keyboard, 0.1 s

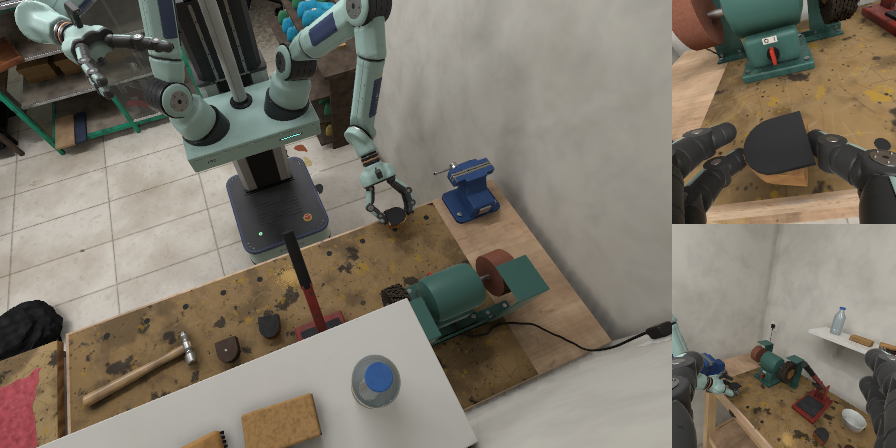R -462 510 683, 88 7 -47, -46 -13 -88, 152, tips 0 -92 177, 15 90 178, -15 90 178. L 156 1012 579, 37 54 -75, -93 16 -34, 62, tips 0 32 179, 15 -56 178, -15 -48 181. Camera 1081, -3 88 47, 100 3 0

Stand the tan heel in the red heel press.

L> a18 r1 s16 x15
